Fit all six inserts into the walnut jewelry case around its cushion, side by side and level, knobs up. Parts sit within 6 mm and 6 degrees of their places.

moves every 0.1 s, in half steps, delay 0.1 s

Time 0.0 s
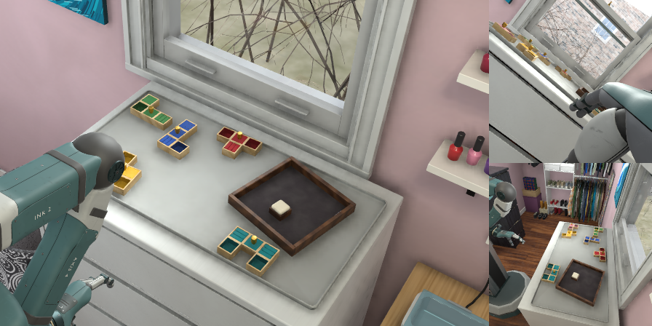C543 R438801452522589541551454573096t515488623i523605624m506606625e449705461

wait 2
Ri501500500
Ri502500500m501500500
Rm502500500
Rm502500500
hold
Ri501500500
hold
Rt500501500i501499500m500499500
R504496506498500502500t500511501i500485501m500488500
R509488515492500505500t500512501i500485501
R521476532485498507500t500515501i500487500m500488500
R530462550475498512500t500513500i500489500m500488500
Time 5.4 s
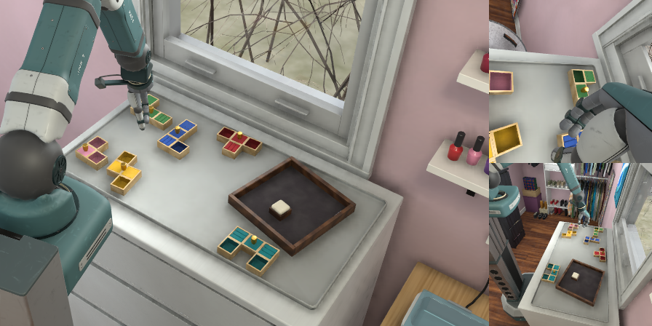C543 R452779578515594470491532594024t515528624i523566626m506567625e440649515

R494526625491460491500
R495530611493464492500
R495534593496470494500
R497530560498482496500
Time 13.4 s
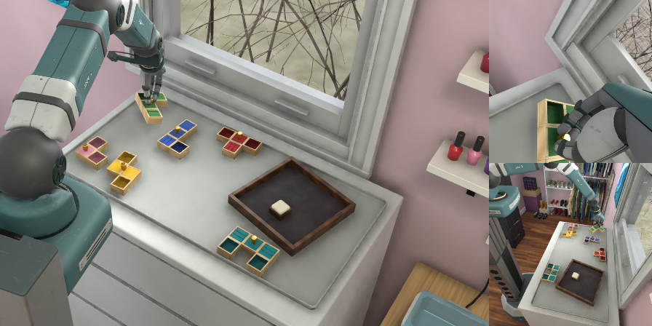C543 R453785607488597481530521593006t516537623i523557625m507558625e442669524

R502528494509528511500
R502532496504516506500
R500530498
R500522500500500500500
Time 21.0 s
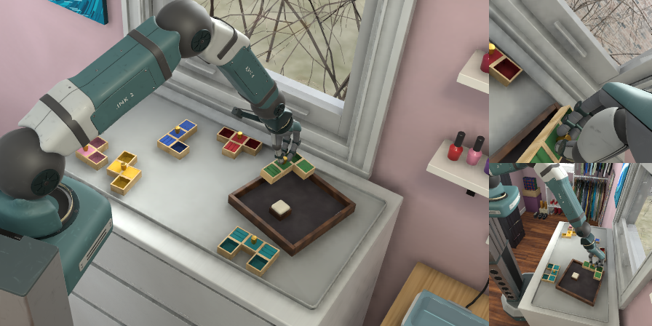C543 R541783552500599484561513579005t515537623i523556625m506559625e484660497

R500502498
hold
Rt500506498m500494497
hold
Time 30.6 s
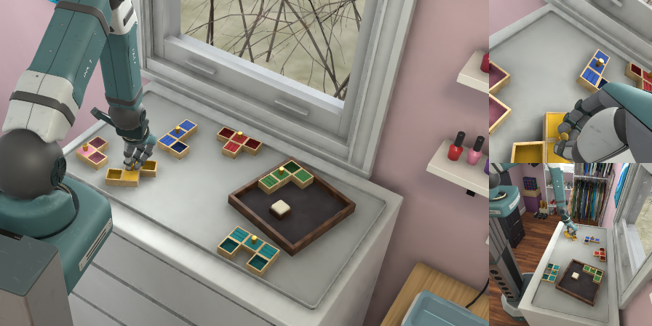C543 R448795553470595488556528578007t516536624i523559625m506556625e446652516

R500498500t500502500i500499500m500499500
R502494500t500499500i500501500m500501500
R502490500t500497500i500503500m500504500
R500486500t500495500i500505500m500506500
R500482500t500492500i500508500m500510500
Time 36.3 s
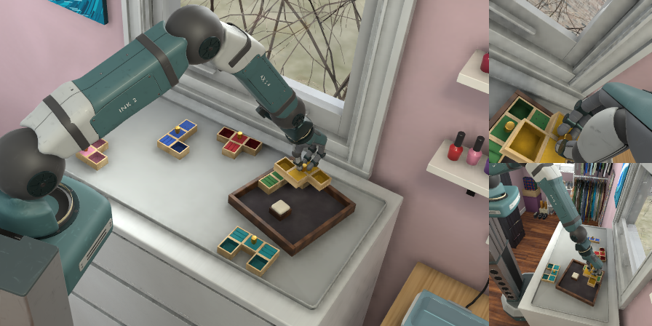C543 R554779543490599496582510557006t515537623i523556624m506560625e490659490

R510526497
R502518498
hold
R500502498m500495498
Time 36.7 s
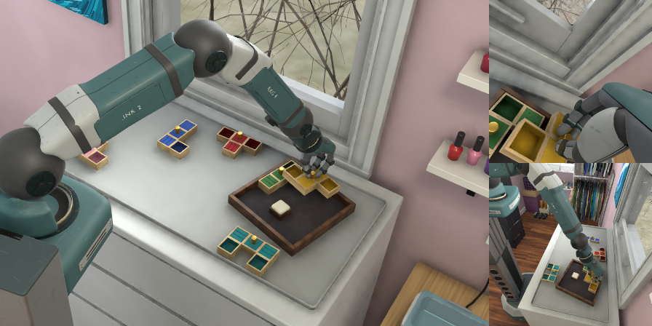C543 R558784542491600497583509555006t515537623i523556624m506560625e492664490

hold
R500500500
hold
R498502500500498498500
R496506498502498496500
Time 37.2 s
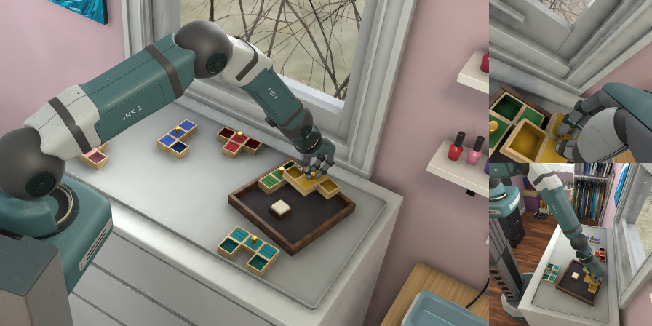C543 R558785542491600497583509555005t515537623i523556624m506559625e492665490

R496512498502498496500
R498514498500498496500
R498516500500498498500
R500516500
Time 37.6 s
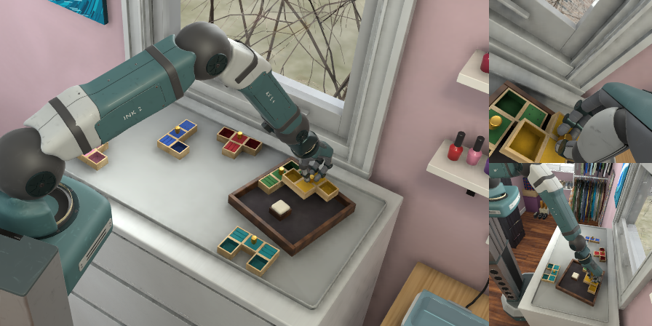C543 R557787542494600497582506557005t515537623i523556624m506559625e492666490

R500516500
R500516500
R500514504
R500510506
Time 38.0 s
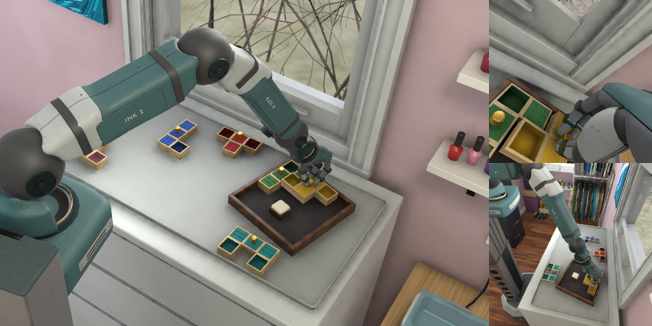C543 R557791542494600497582506557005t515537623i523556624m506559625e493669491

R498510506
R498510506
R498510506
R498508506502500500500
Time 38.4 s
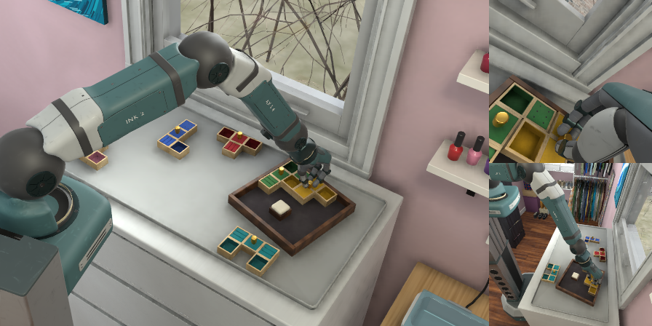C543 R557793543494600498582506557005t515537623i523556624m506559625e493671492

R498506504
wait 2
Rt500503499i500499500m500497499
R498500500t499500500i500500501m500500501
R500496500t500498500i500502500m500502500
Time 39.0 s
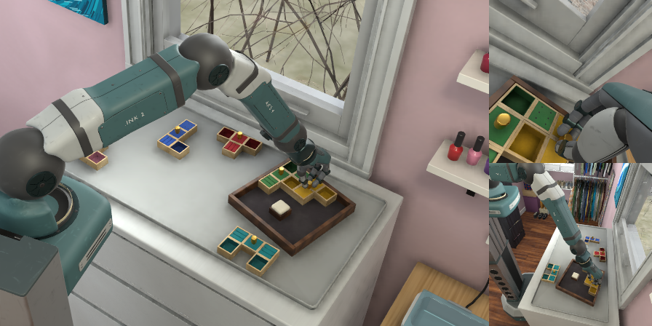C543 R557794544494600498582506557006t515537623i523556624m506559624e493672492

R500492500t500496500i500504500m500504500
R500482500t500493500i500507499m500506499
R498474502t500493500i500508500m500506500
R494466506498496500500t500495501i500506501m501503501
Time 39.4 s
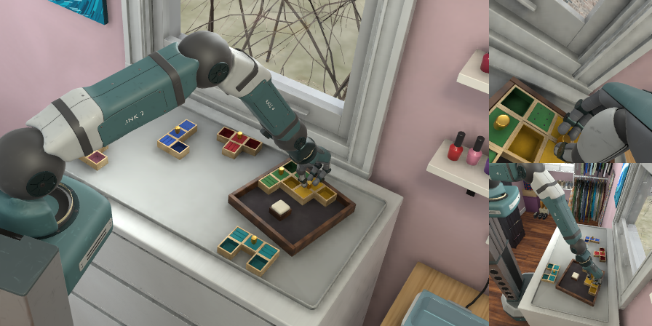C543 R557792544494600498582506557013t515533623i523560624m506563625e493670492

R485464517494490500500m501501501
R465474541486476501500t501499501
R443490565480460502500t501499500
R424498586476450502500
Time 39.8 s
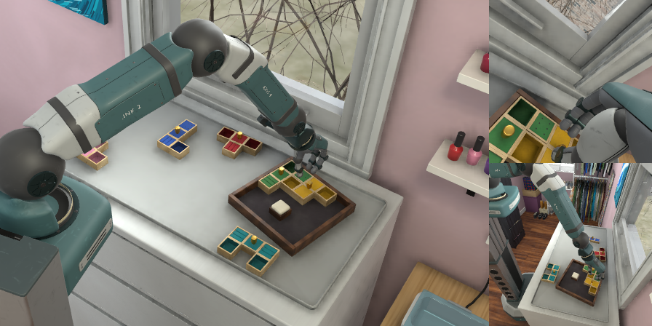C543 R553786548494600493576509564023t514528624i523566625m506566625e490666493

R415500595474442502500i501500500
R411500595472440502500
R411502595474440502500
R409502597476438502500
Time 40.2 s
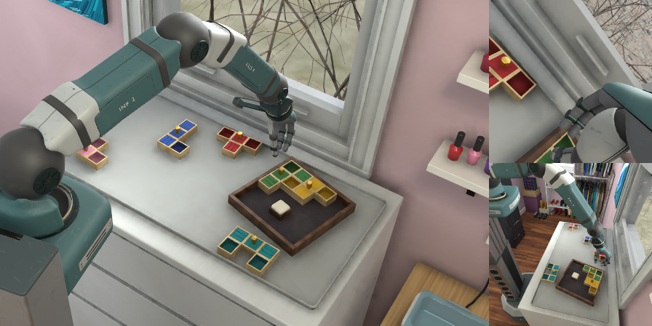C543 R536785566500596472544525586024t515527624i524566625m507566625e482670504

R411504593478440500500
R420510582480446502500
R433518567484456501500
R457520541490472501500
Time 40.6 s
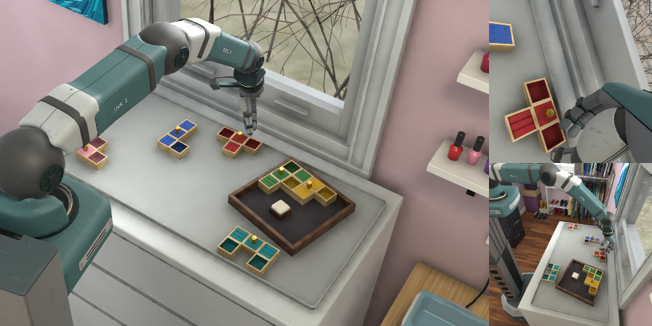C543 R519786585515590459504541591024t515527624i524566625m507566625e472684515

R481516520496488500500
R494508506
hold
hold
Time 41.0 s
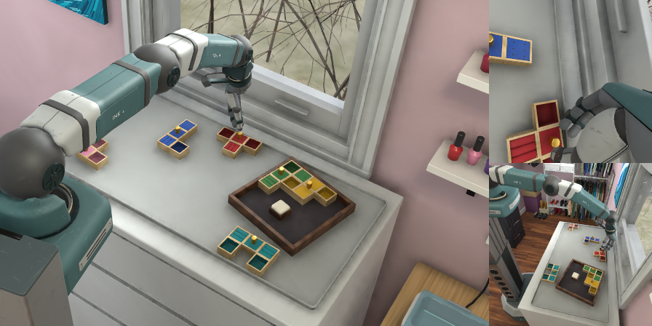C543 R513790591520588457491545589024t515527624i524566625m507566625e468696517

R502512496t500504500i500495500m500495500
R503522492
R505526490500502500500t500504500m500495500
R505524492t500501500i499499500m500499500
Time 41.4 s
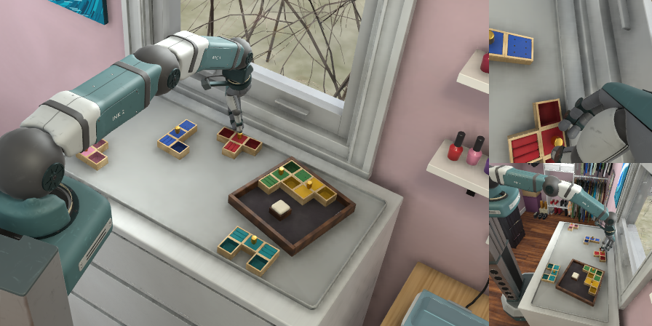C543 R513792590520588457491545589018t515530624i524563625m507563626e468697517

R504518494t500504499i499498499m500497499
R502512496t500502500i500499500m500499500
Rt500502499i500499500m500498499
R502506496t500505499i500499500m500497499
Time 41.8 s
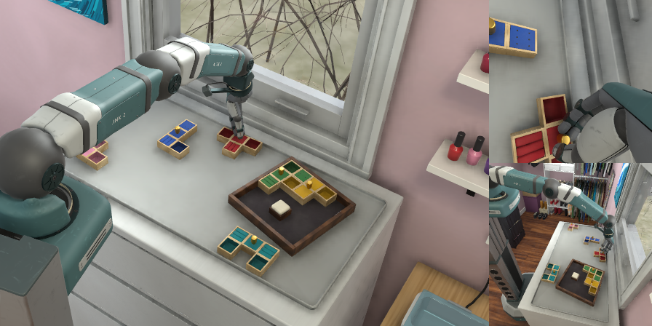C543 R514795589520588457492545589012t515533624i523559624m507560625e469699516

Ri500499500
Rt501507498i500498500m500496499
Rt501508498
R500506496t501509498i500497500
R500508496i499497499m499497499
hold
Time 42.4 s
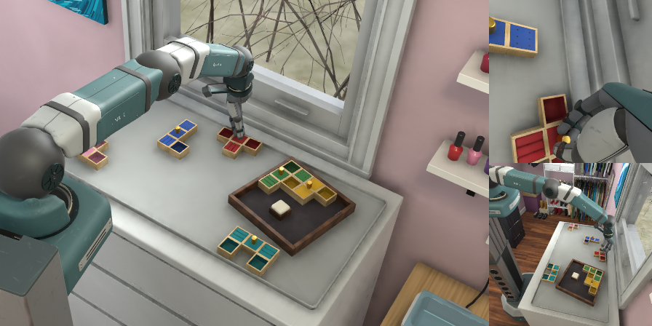C543 R514796589520588457492545589008t516534624i524557625m507558625e469699516

R502506496
R502496496500502500500
R502484496500504500500
R503468492502514502500
R505462486504528504500i500496499m500496498
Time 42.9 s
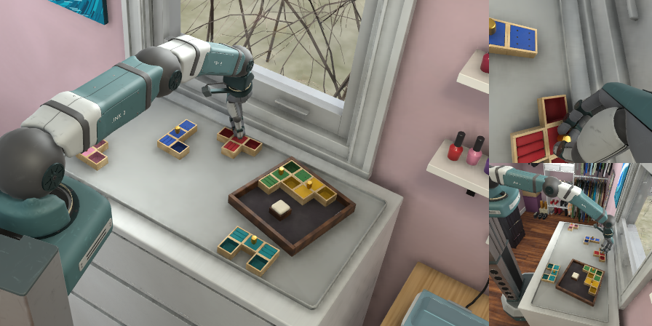C543 R514794588519588457494545589008t516535624i523558624m506557625e469696516

R508472479509546507500
R510488473511560509500
R510496471513566511500
R510498469515566511500
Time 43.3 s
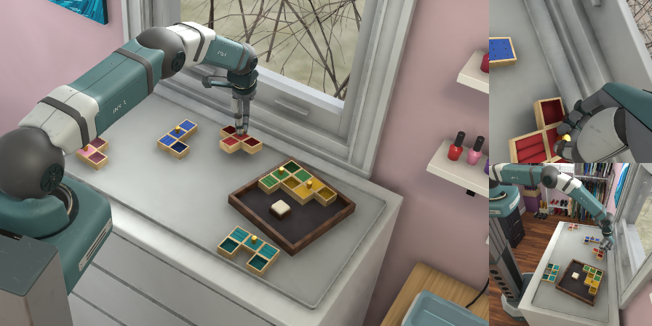C543 R515789584501591459520540589006t516536624i524557625m506557625e471684515

R509498467515564511500t499507498i499496499m500495499
R509498465515564511500
R509500465515564511500
R507502465515564513500
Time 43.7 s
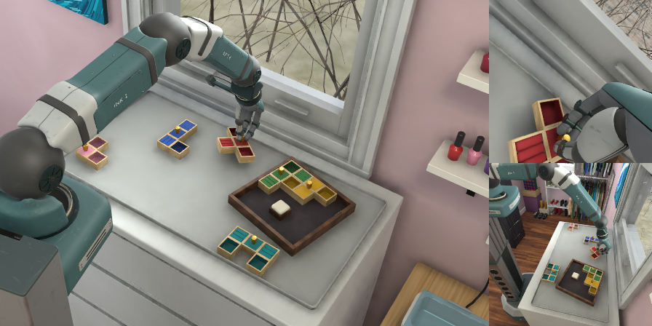C543 R516789578477594475559534574006t516536624i524556625m506557625e474674511

R505506467515558511500
R506512473513548509500
R505522482509532507500
R501528492504516504500
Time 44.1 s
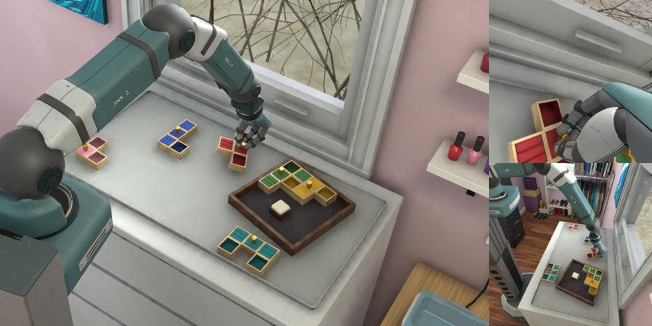C543 R516790572464593498582533547006t515536624i524556625m506557626e476668508

R502522498500506502500
R500514498500502500500
R500508498
hold
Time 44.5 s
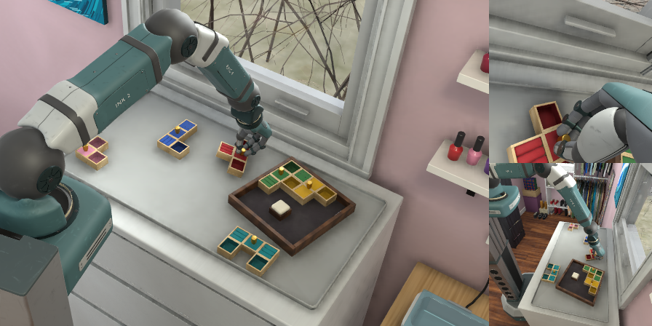C543 R517795571462593503585533541005t515535624i524555624m506556625e477671508

hold
hold
Rt500507498i499499500m500498499
R500502498t500502500i500499500m500499500
R502498498t500499500i500501500m500501500
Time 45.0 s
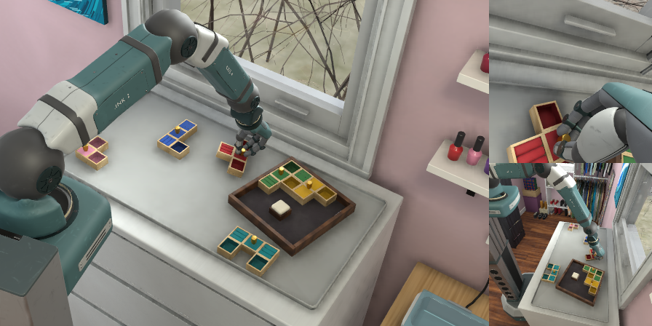C543 R517795571462593503585533541006t515535624i523556625m506556625e477671508

R502494500t500497500i500503500m500503500
R502488500t500495500i500505500m500505500
R500482500t500493500i500509500m500511500
R500478500500498500500t500495500m500509500
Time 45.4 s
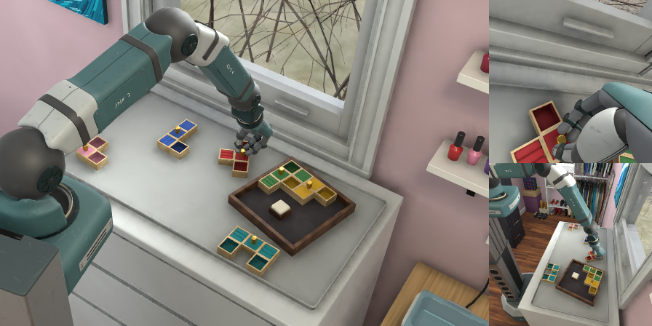C543 R517793571462593503585533541014t515531624i524560625m506559625e477670508

R500478502498494498500m500505500
R498484504496482496500
R496494506491466493500
R497498510487450489500
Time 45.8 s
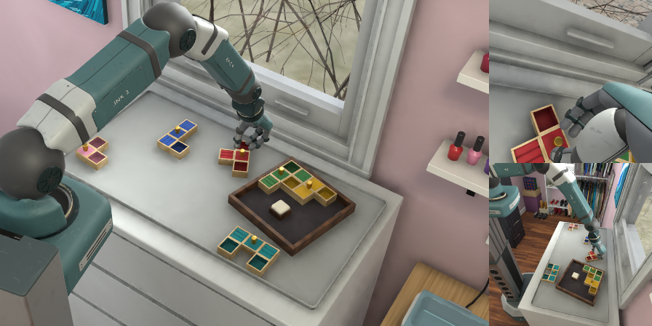C543 R517789571465593497582532548024t515527624i524566625m506566625e476667507

R495500512485440485500
R495500512485438485500
R495500508487442487500m501500500
R494500506491456491500
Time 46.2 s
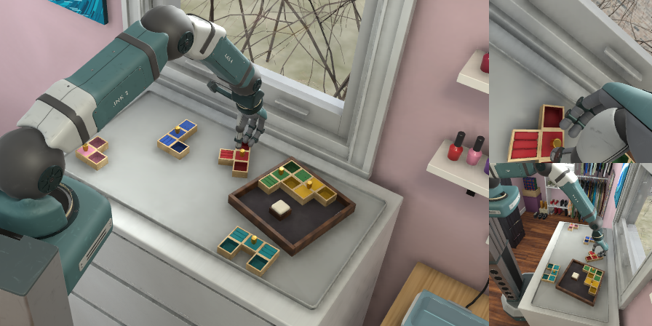C543 R517789573480595475557532575024t515527624i524566625m506566625e475670509

R496500504494472494500
hold
R498500500500496498500
hold
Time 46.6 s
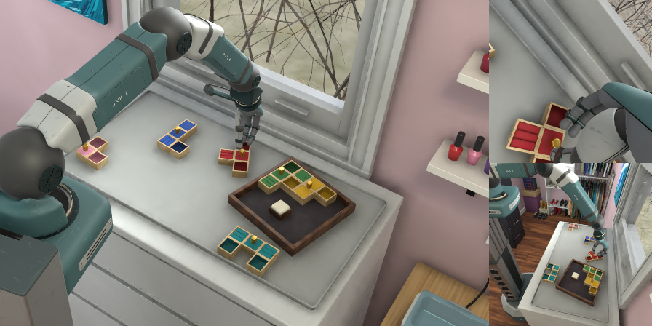C543 R516789573489594468544533583024t515527624i524566625m507566625e474671510

hold
R500510498t500505500i500497500m500496500
R500520496
R500524494500502500500m500496500
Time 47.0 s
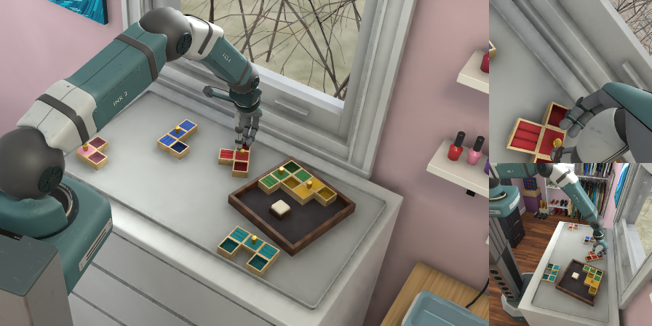C543 R516791573490594469544533584021t515529624i524565625m507564625e474671510

R500522494t500503500i500497500m500497500
R500518496i500501500m500499500
R500512498t500506498i500498499m499498499
Rt500501500i500501500m499500500
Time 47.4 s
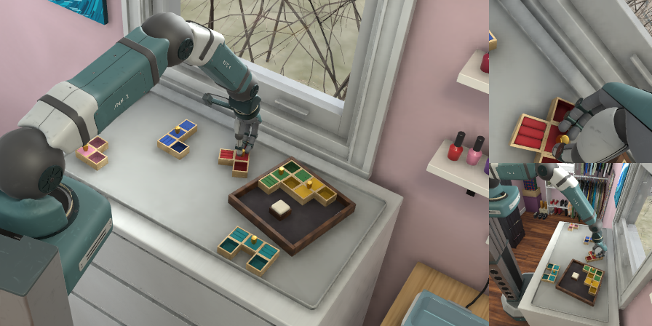C543 R516795572489594469545533583015t516532624i524563625m507561625e475674511

Rt500504499i500498500m500498500
Rt500506498i499497500m500497499
Rt501508498m500496499
Rt500502499i500499500m500498499
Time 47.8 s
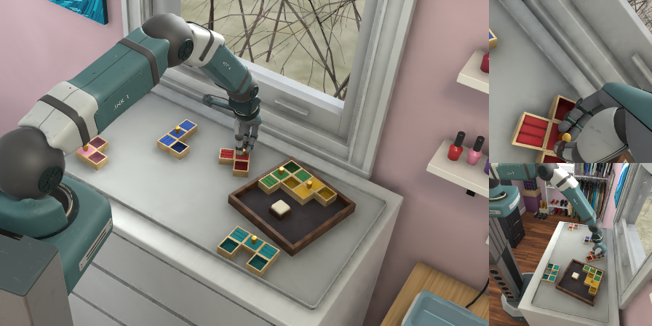C543 R516795572489594469545533583009t516536623i523561625m506560625e475675511

Rt500502500i500499500
Rt500503499m500498499
Ri500498499
Rt500505499m500497500
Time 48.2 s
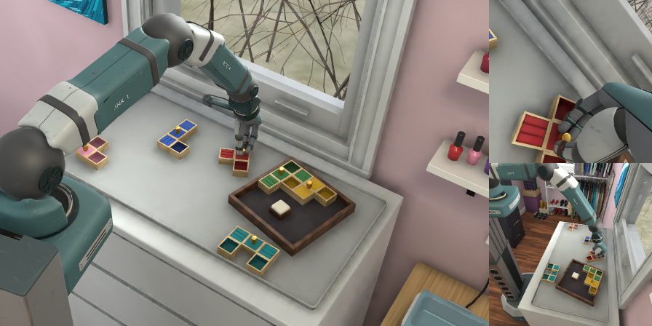C543 R516795572489594469545533583009t516536623i523561625m506559624e475675511

hold
R500498500m500497499
R500490500i500498500
R500480500t500506498m500497498
R500460500i499497500
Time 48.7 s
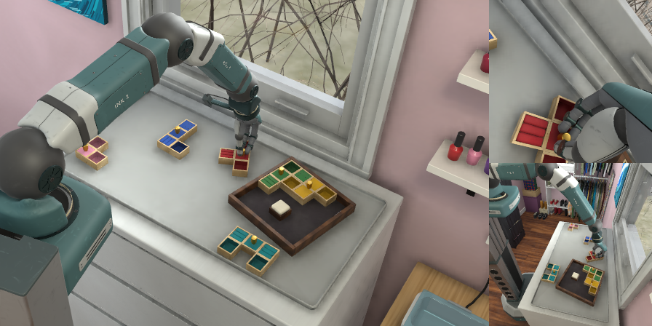C543 R516795572489594469545533583008t516536624i524560624m506559625e475674511

R500444498m500497499
R506436494500502500500
R515440485502506500500t500506498i499496499m500496499
R536454467504516500500
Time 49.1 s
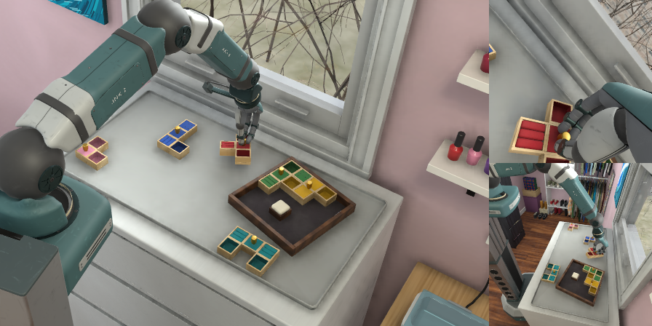C543 R517784571489595469545532583007t516538623i523560625m506559625e474666509

R558472447506526500500
R575486432510532499500
R582496423510534497500
R584498419510536497500
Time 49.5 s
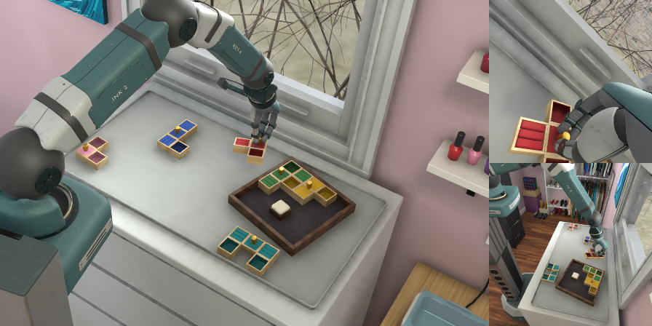C543 R527777561485596476559528576006t516538623i523560625m506558625e478658502

R584500419510536497500
R586500419512536495500
R586500419512534495500
R584498419512534495500
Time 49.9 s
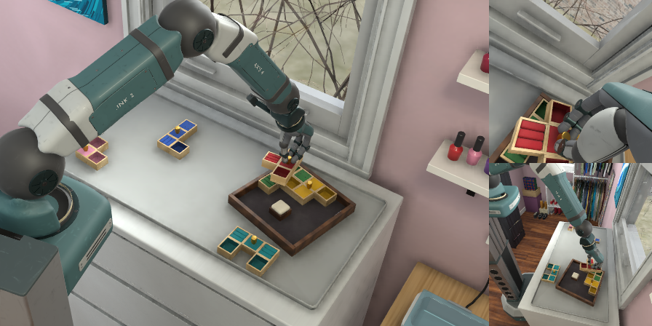C543 R545777545482598489578521559006t516538623i523560625m506558625e487656492

R582500419512534495500
R573506428510528495500
R560514441508522497500
R537522463504514498500
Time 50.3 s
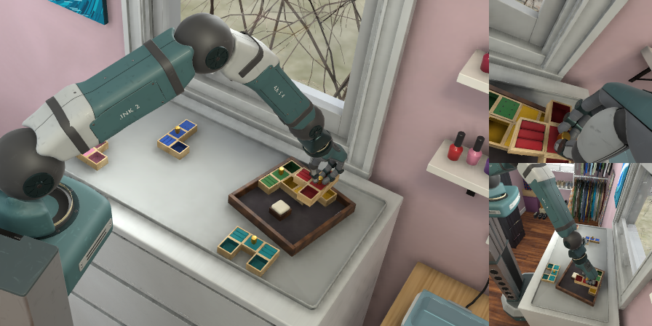C543 R562778529484599501591514540006t516538623i523560625m506558625e494658483

R519530480502508498500
R506526494
R502516498
R500508498
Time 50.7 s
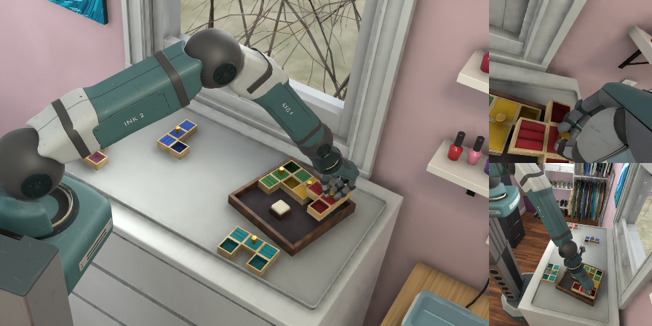C543 R568783524486599505594512533006t516538623i523560625m506558625e497663481

hold
R500500500500500500500
hold
hold
R498502500502502502500
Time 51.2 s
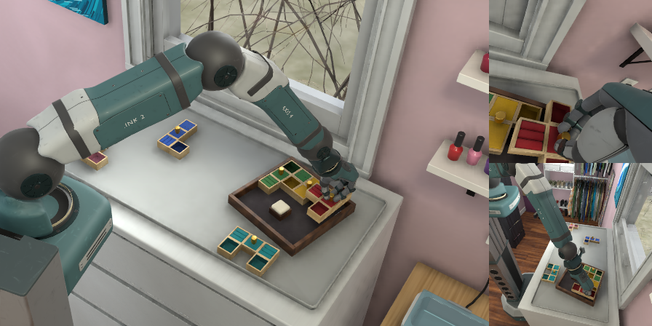C543 R568784524486599505594512533006t516538623i523560625m506558625e497664481

R496508498502506502500
R496512498504506502500
R496516498502506502500
R498516498
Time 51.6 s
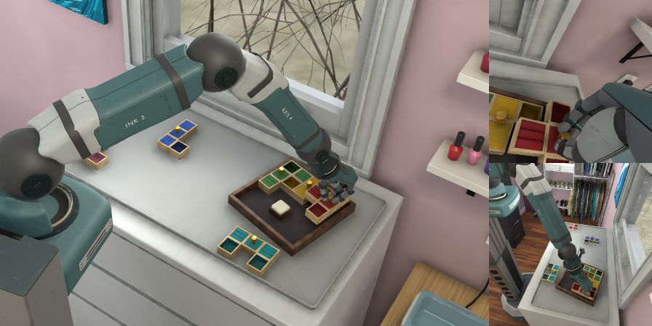C543 R567786524485599507595512530006t516538623i523560625m506558625e498664481

R500516500
R500514502
R500512502
R500512500t499506498i500495498
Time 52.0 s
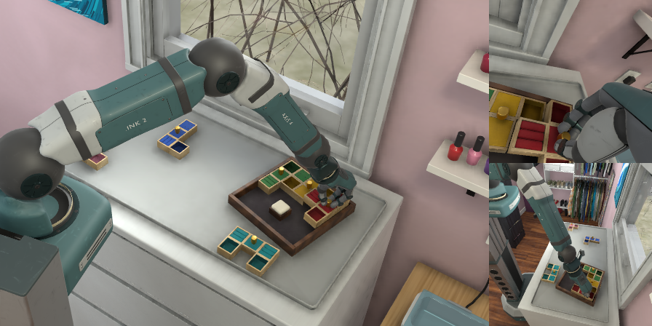C543 R567790524484598507595513529006t516538623i523560625m506558625e498667481

R502512500
R502510502
R502510502
R502510502
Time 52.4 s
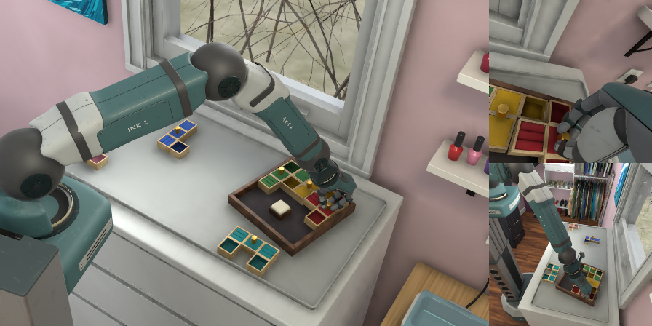C543 R567792524484598507595513529006t515538623i524559625m506558625e499670482

R502508502
R502504502
hold
hold
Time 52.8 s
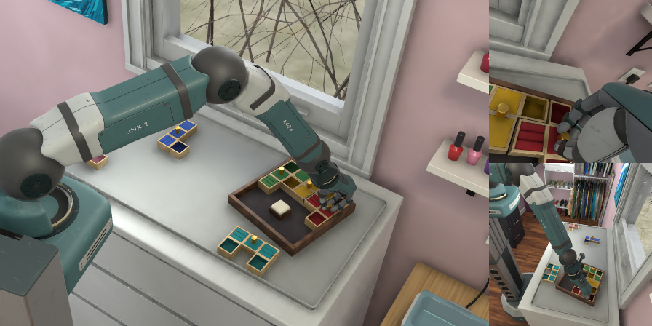C543 R568794525484598507595513529006t515537623i524559624m506558625e499671482

Rt500505499i499498499
R500498500t500502500i500499500m500499500
R500496500t500499500i500501500m500501500
R500492500t500497500i500503500m500503500
R500484500t500495500i500505500m500505500
R498476500t500493500i500507500m500508500
R492468505502502502500i500504500m500506500
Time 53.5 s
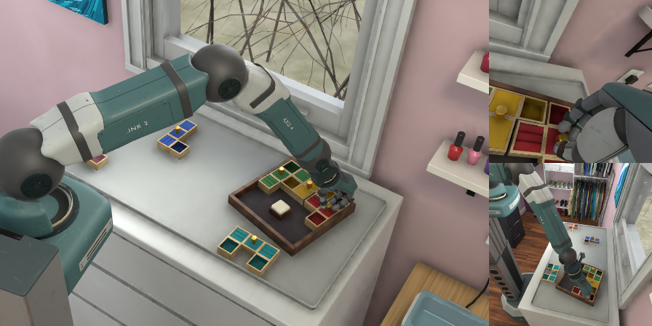C543 R568792525484598508595513529012t515534624i524561625m506560625e499670482

R485464511504508506500t500496500
R462476527507518515500i500500501
R437490543510528525500t500498501
R418500557510536531500
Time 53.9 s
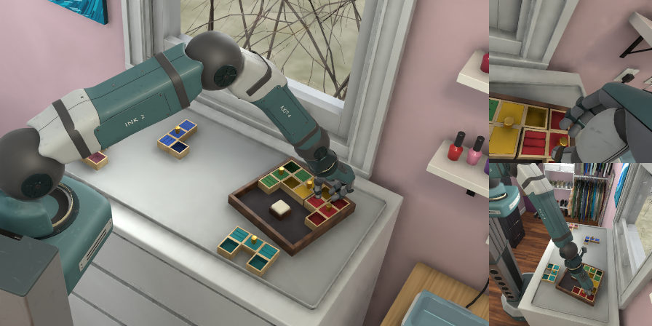C543 R564785527480597512596517523022t515529624i524566625m507566625e497664482

R409500563510542531500
R405502566507544534500
R403502566502544532500i500501500
R403502568500542530500
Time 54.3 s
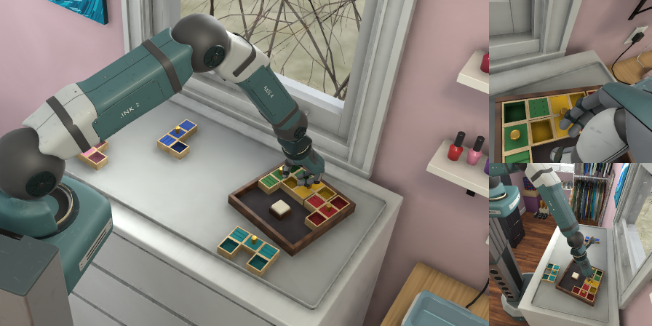C543 R544785541464589527592539496024t515527625i524566626m507566625e490661490

R403502568496542528500
R401500568494544527500
R401500568492544523500
R399500568488542521500
